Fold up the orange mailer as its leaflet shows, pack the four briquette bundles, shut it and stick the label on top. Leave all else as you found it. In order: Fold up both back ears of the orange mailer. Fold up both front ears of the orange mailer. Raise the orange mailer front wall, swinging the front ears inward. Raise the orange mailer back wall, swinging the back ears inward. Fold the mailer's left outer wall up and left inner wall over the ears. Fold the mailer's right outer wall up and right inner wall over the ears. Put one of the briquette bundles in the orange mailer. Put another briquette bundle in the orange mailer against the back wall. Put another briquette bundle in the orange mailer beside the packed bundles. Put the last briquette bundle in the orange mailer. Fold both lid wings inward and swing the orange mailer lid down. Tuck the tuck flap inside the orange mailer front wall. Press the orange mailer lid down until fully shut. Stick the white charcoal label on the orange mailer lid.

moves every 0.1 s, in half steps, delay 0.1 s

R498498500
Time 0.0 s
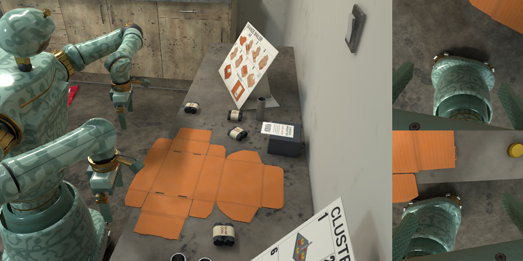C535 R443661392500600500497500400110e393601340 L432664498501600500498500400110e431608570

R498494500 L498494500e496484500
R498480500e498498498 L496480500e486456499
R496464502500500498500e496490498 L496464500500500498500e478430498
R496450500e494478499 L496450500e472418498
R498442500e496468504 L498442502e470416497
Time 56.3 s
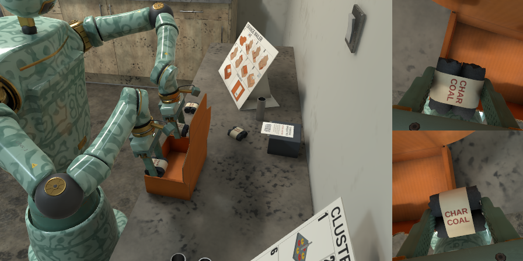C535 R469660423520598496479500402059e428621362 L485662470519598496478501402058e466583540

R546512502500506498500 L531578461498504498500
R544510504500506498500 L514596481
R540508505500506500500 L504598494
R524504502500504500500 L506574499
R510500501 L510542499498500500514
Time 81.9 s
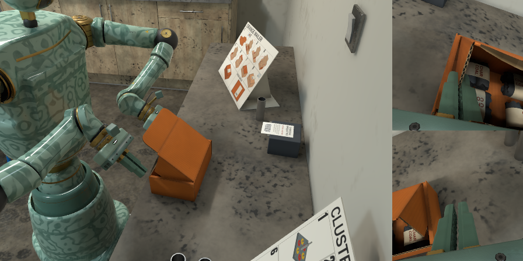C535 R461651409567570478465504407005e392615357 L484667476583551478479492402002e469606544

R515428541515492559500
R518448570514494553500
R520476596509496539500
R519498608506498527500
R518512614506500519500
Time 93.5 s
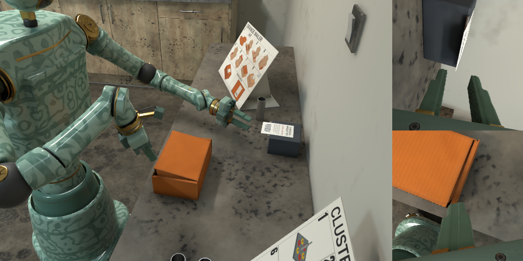C535 R466652423532594512534500406000e402615363 L547668495580514442511401492029e442649565

R527522579
R529526585500498500500
R526536576
R519556562
R511560541
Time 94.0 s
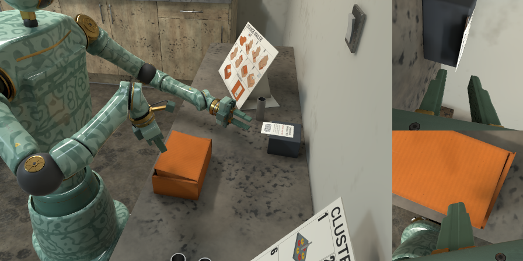C535 R472658441532594512534500406000e415619376 L547668495580514442511401492029e443649565

R502544518
R498526504
R496520500
R496522500
R496522500
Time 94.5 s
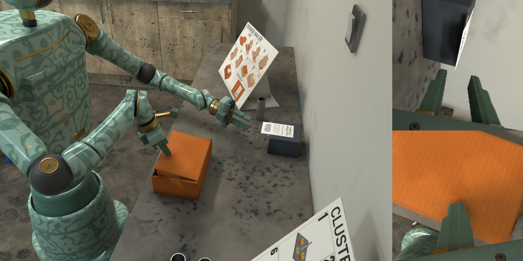C535 R473666446533594512534500406000e416624380 L547668495580514442511401492029e443649565

hold
hold
R496496498 L462484499526514502491
R494474496500502504500 L424472498552526504481
R492460479500512500500 L402464502564532505500
R487462463502524496500 L396466501566532506490
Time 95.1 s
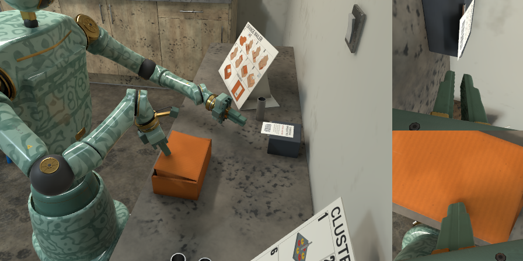C535 R473663446532594512533500406000e416621379 L538665494573529438511406468010e443642578

R484480448504532494500 L396470499566532508500e525412560
R484496446504536494500 L396478497566534508500
R486502447504538496500 L394492491568534508500
R486502447504536496500 L391506481568534508500
R484504446504536494500 L390514475568534508500
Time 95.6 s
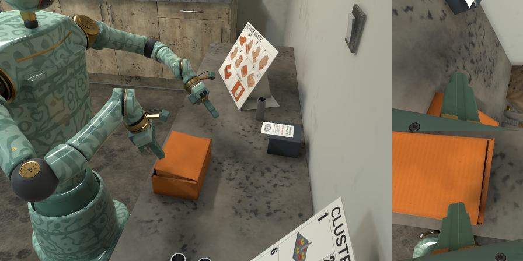C535 R470660434539592505507503400000e410619371 L514659493556563447501435424000e448627586

R484510446504534494500e464508475 L390518473568534508500
R487524459504528496500e467518483 L390518473566532508500
R492536471502520498500 L398516475562530507500
R495528486 L435508484542520504500
hold
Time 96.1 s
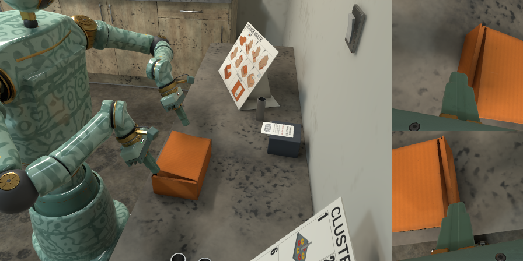C535 R466666422542591497479506402000e401623365 L484664486540590481476490403000e460621568

hold
R500498502500500500500
R500502500502500502500 L498502498500500504500
R505514506507498513500 L499512494501502514500
R511524517512496523500 L497524488500502526500
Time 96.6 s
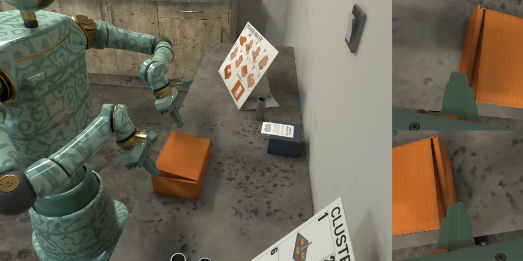C535 R466666422542591497479507403000e401623365 L483664486539591483475493403000e461621567

R512522521516496527500 L498524482497502532500
R506514521516496523500 L496516482497502530500
R503504516511498515500 L495506486498500518500
R501500510 L495500490
R499500506
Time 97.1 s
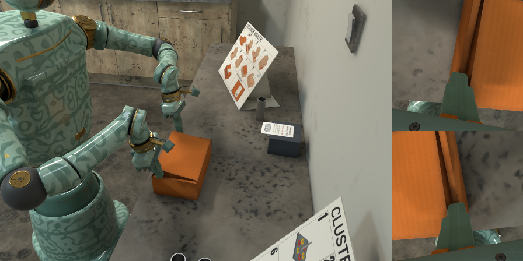C535 R469671426523597509479514403000e406623370 L483669482517597482476487404000e462621563

R499498506500500500500 L498498496500502502500
R500494504502500504500 L498494496499502506500
R500488504503500510500 L500488496501500510500
R500484504505500512500 L500484496503500512500
R502484504505500512500 L500484496501500512500
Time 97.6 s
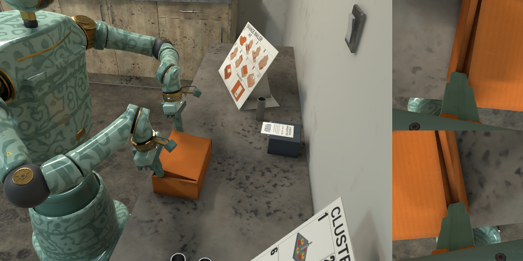C535 R469670426518598509478513403000e409621370 L483668481512598484477487404000e463619561

L498490498499500508500
R500494502502498502500 L498494500
R497496494 L499496508
R494500481502500496500 L502500518496500498500
R494514471510498481500 L508516527483502489500
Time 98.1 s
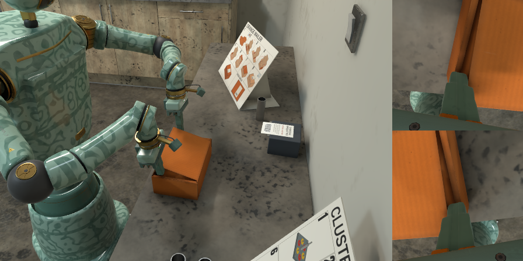C535 R469668425513598511478514403000e408620370 L483666482507598484477486404000e463619562

R499530470519496465500 L510532527468506477500
R502546480522494458500 L507546515462508471500
R503554494518492455500 L502554502465508469500
R504552504514492457500 L501552494468508469500
R503540508509492461500 L499540492474508470500
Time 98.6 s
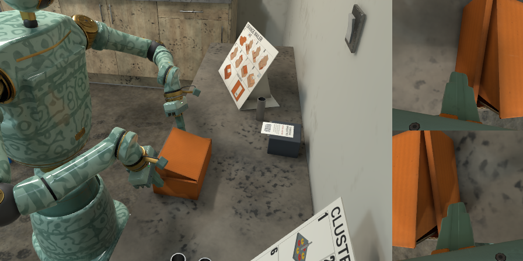C535 R469677420538589525489531406000e391631363 L485675486524589461469469410000e452630577

R503524512506494472500 L497524488484504479500
R503512514501498486500 L495512484493502489500
R503504512 L497502486
R501500510 L497502492
hold
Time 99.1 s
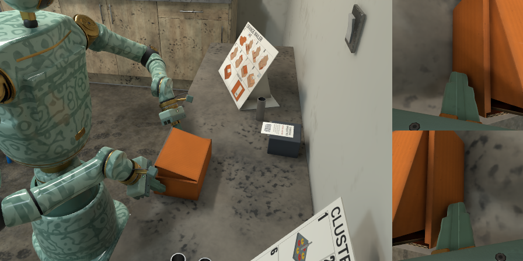C535 R470683423554579530499536407000e382637364 L485681483535579449460464416000e445637581

hold
hold
R501494506503498506500 L498496496499500506500
R503488506505498512500 L503490494501500512500
R510480505506500519500 L507480493504500520500
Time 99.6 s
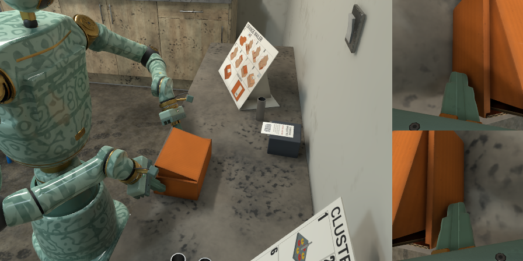C535 R470682423551581530498537407000e384636363 L485680483532580450461463416000e446636580

R512474505508500525500 L509474493506500527500
R514470503509500531500 L511470491505500531500
R516468503509498533500 L513470491505502533500
R518468504509498533500 L515470491505502535500
R520468502509498533500 L517470491505500535500
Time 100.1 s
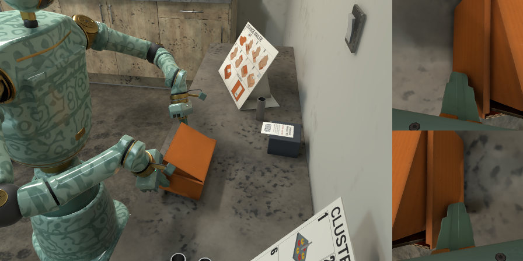C535 R474676422529589536487540409000e396629365 L489674482510589455472460413000e455629573

R520470502511500533500 L519470490505500535500
R522470502509500533500 L519472490505500533500
R522472500509500531500 L519474490505500533500
R522476502510498529500 L519476490505500531500
R520480502508498525500 L517480489504500524500
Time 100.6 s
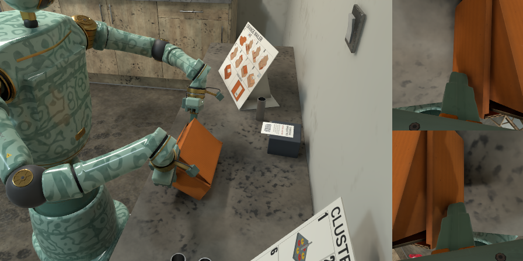C535 R479670421505591542476542412000e408623371 L494668481486591460483458411000e461623565

R516482501506500519500 L513484491502502520500
R512484503505500514500 L509486493501500516500
R510488505503500510500 L507490493501500512500
L503492494
hold
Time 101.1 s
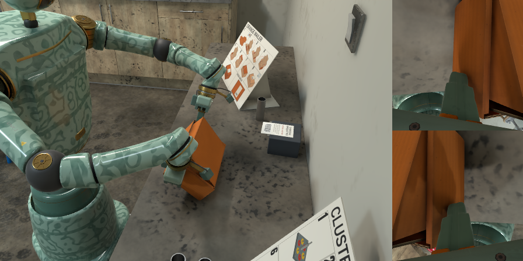C535 R482668420492589544470540414000e417618378 L498666480473589463489459409000e465619555

R499496506502500500500
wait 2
R508492505505500508500 L505492492501500510500
R516488501506500519500 L513488491502500520500
R522486500506500521500 L519488490502500522500
R518488502506500519500 L517490491502500518500
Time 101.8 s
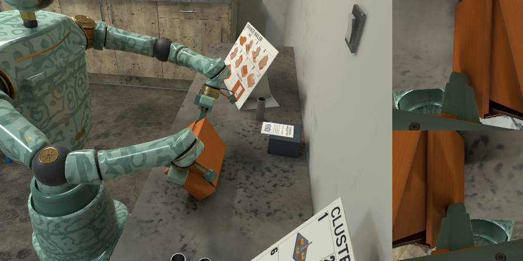C535 R484667419486588546467540414000e421616382 L499665480467587465492460409000e466617550

R510490505 L506492495501500510500
R501494506 L498496496
R491498507499500492500 L488500497497500492500
R481504510498500482500 L480506498496500482500
R475508512496500474500 L472510502494500473500
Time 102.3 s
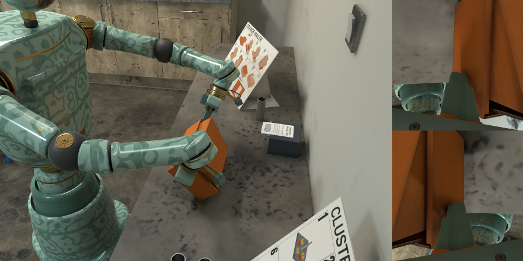C535 R485666419482586547465539415000e422615384 L501664480463586465493460408000e466617548

R471512512495500469500 L468512503493500469500
R469514513493500465500 L466516503491500467500
R467518513493500463500 L466518503489500465500
R469520513493500461500 L466520501489500463500
R471522514493498463500 L468522501489500463500
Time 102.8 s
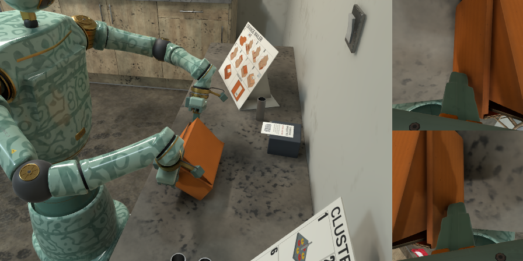C535 R478671421509591540477541412000e406624369 L493669481490591460481459411000e460623566

R473524514493498463500 L470524501489500465500
R475526512493500463500 L472526502489502465500
R477528510495500463500 L474526500491502465500
R481526510495500465500 L478526498491502467500
R485524511495498469500 L482524496490500471500
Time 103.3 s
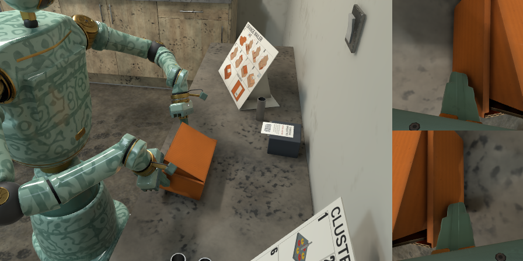C535 R472678422538586533491539408000e390632364 L487676483520586454467461414000e451631577

R489520511496498476500 L484520499492500475500
R491516509498500480500 L486516497494500481500
R493512507499500484500 L490512495495502486500
R495506508 L492506495
R497504506
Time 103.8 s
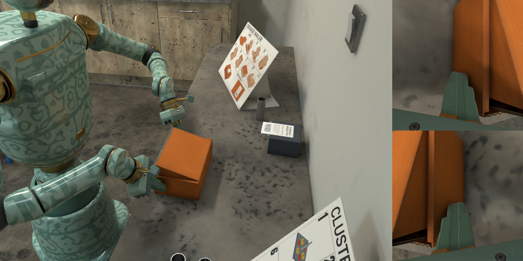C535 R470682423553579530498536407000e384636363 L485681483535579450461464415000e446636580

R496502498502498500500 L498502504
R493494489498498502500 L503494514498500502500
R491456487485502513500 L519460534498494498500
R489418487470502520500 L542424548495488494510
R492410501462484519500 L569420542476476498508e494456542
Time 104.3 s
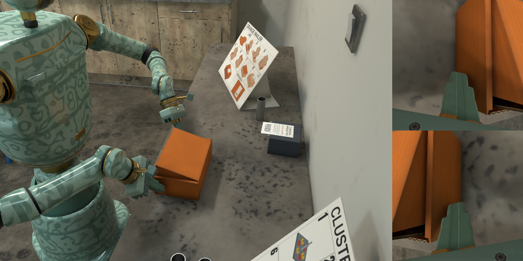C535 R469680421552581527498533406000e384634362 L486678486537578449461463416000e445634584

R497424514465462515500 L588434526456466502500
R502434524467450513500 L595448514443462505505
R503444534471448512500 L595454510441462505512
R511458561479460508500 L595460510441460505500
R519480586488474505500 L597468510439460505505
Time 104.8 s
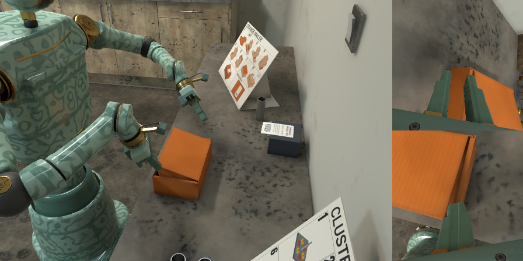C535 R469659426534593513529503404000e406619367 L510660494554554435487430430018e442631590

R524512596494488501500 L597480510439460505500
R521536588 L597490512439460505506
R511540555 L597504512441460505500
R502534520 L597520510445462505500
R498528502 L583554495460472503500
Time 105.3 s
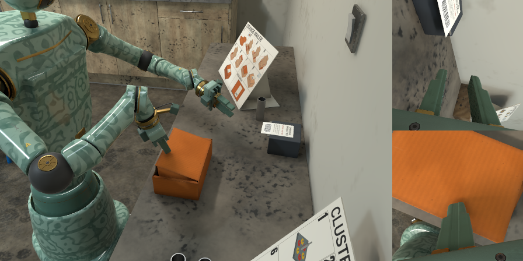C535 R474664446532594512536500407000e417623380 L536656497574522437508403476029e440647576

R496524500 L564580483476484502500
R498520500 L535562485
R498514500 L513524493498496500500
R498506500
hold
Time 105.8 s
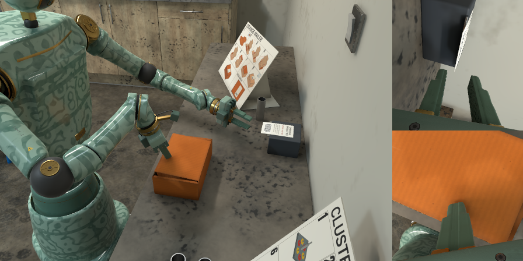C535 R473669446532594513536500407000e415626380 L548668495580514442511401492029e443650565

R498502500
hold
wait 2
R498508500
R498516498
R500520498
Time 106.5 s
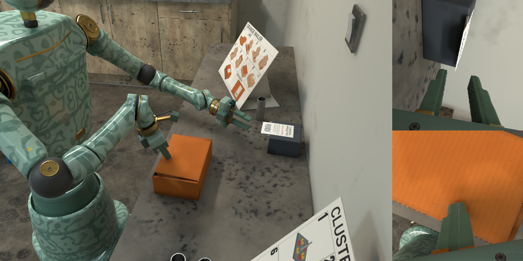C535 R473670446532594513536500407000e415626380 L547668495580514442511401492029e442650565

R500516498
R500510500500498500500
R498498498
R495462486
R493426469
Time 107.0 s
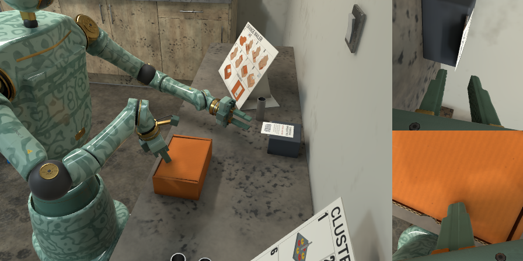C535 R473673445532594513537500407000e414626379 L547668495580514442511401492029e442650565

R487418443
R481434422
R480444408
R480452410
R487468443e465484469
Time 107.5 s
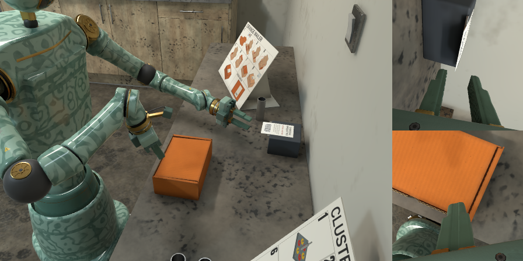C535 R470656430532594513537500407000e408617368 L547668495580514442511401492029e442650565

R494486477
hold
hold
R500500500 L516502501500502500500
L534506503
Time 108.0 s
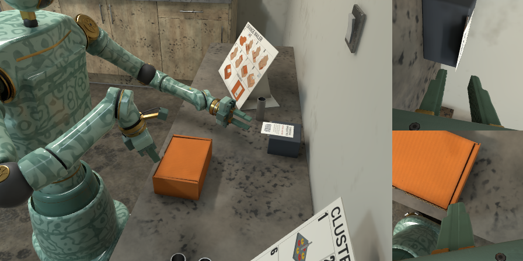C535 R468652423532594513537500407000e403615364 L548668494580514442511401492029e444648565

L546506506
L544506500
L541504489
L536504481
L521502486
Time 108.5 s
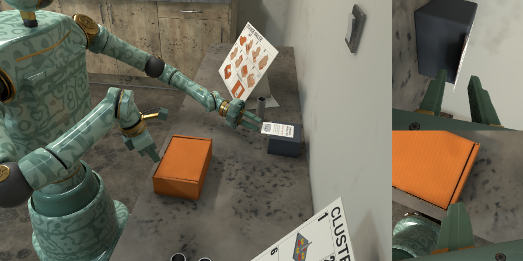C535 R468652423532594513537500407000e403615364 L559670493580514441511401492029e455637556

hold
hold
L498500500500500500471
L500500500
hold
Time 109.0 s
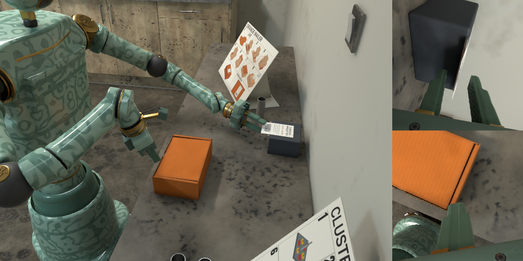C535 R468652423532594513537500407000e403615364 L561670492580514441511401492029e456636555

hold
L498498500
hold
hold
hold
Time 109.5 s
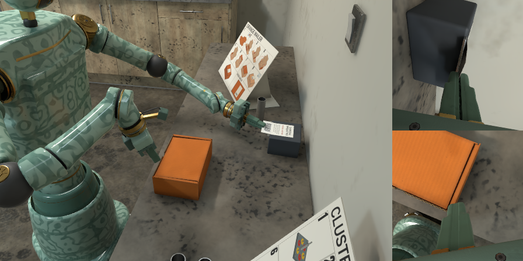C535 R468652423532594513537500407000e403615364 L561670492580513441511401493000e456636555

hold
Le496508500
hold
Le494510499
L498504500
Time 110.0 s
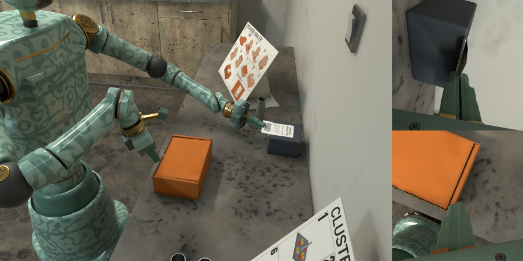C535 R468652423532594513537500407000e403615364 L561670492580512441511401494000e456637555

L498500500
L496492502
L492476501
L488460503
L479442506
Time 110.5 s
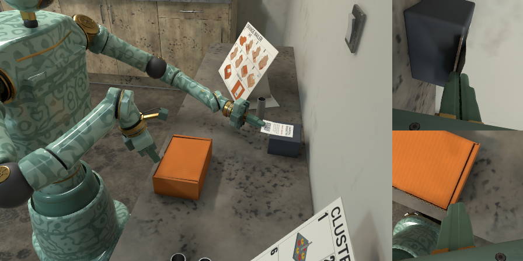C535 R468653422532594513537500407000e403615364 L560668492580514441511401492000e455638557

L468436503
L441454483500500500500e459540531
L417480459
L406494448500498500500
L404496446500496500500
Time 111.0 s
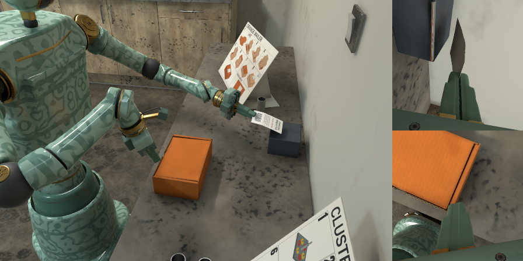C535 R468652423532594513537500407000e403615364 L548656489580515441512401491000e446646565

L404496446500496500500
L404498446
L404498444500498500500e433550460
L402496444500498502500e433544456
L402496446500498502500e430540452
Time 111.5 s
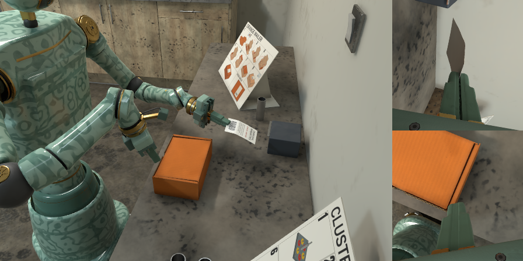C535 R468652423532594513537500407000e403615364 L521656474581516444513401491000e424665554

L404496446500498500500e426536448
L404496446500496500500e424530445
L404496446e421522443
L404496446500498500500e419516443
L404498446502498500500e416510445
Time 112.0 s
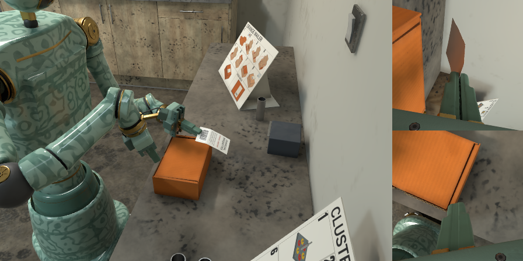C535 R468652422532594513537500407000e403615364 L498655461583516446514401491000e408672542

L404496446e420504449
L412496448500498502500e441500465
L445498467e471500484
L479498488e492500497
Le502500502
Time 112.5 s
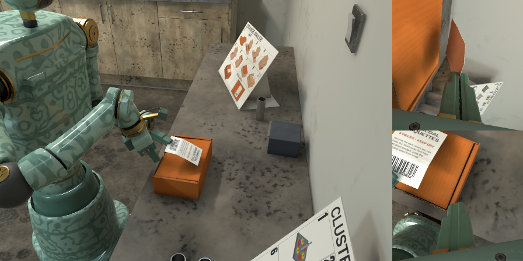C535 R468652422532594513537500407000e403615364 L476655449583518448515402491000e391673532

hold
R502500504 L498504502
R522508520 L494520503500504500500
R545518536 L489538507500508500500
R558524547 L491546507
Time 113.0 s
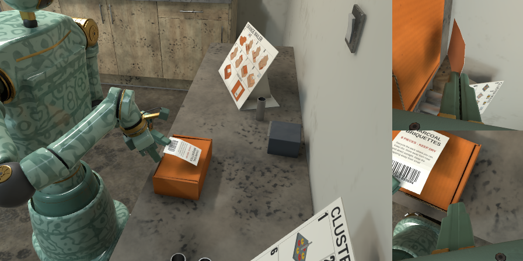C535 R471654425532594513537500407000e407616368 L475657449582518446515402491000e391673535

R558524549 L492544503
R558522547 L494534501e493500511
R558522547 L496524502
R558524547 L500512500
R554528545
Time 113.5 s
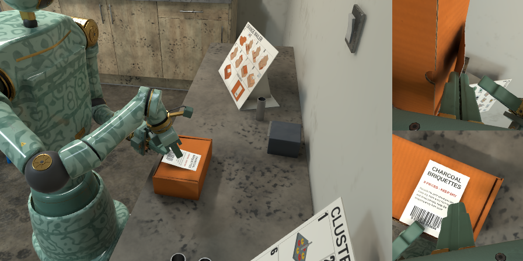C535 R486660437531594513537500407000e420620382 L474667450581518445515402490000e389674538

R541542534
R526556520
R511548509
R504530502
R500516500
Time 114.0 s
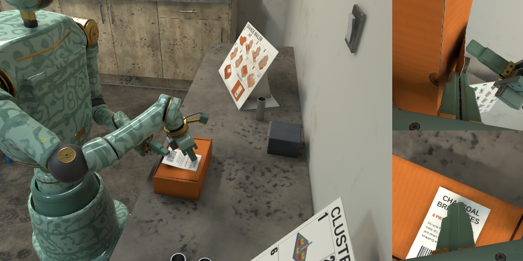C535 R494671443531594513537500407000e422625390 L474667449581518445515402490000e389674538

R500512500 L500498502500500500510
L500496502
L500492502500500500509
L500490500
L496488504
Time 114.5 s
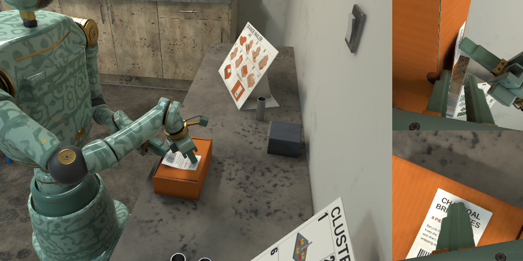C535 R494673443532594513537500407000e422626390 L474666450581518444515402490020e389674538

L476484526
L457482555500500500505
L465482577e471496576
R498504500 L490482590500500498512e493492588
R494492501 L512486591e510488591
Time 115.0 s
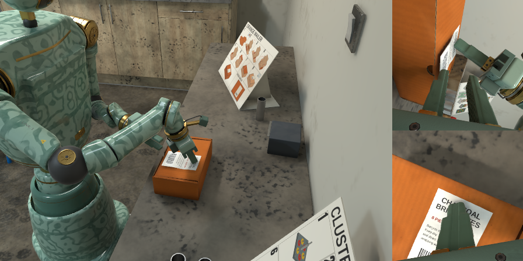C535 R494673443532594513537500407000e422626390 L468662459581518444515402490025e383673547

R484482503 L524488592500500500513e518484590
R465482509 L528488593e522476590
R449496512 L527490587e519472584
R459514509 L518492554
R480524502
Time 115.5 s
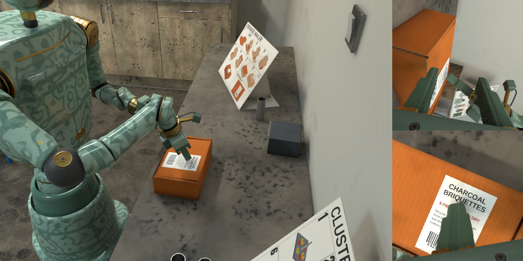C535 R487671445532594513537500407000e419626386 L473659485581518444515402490050e388667573

R496518500
R498508500 L500500500
hold
R498504502
R494492501
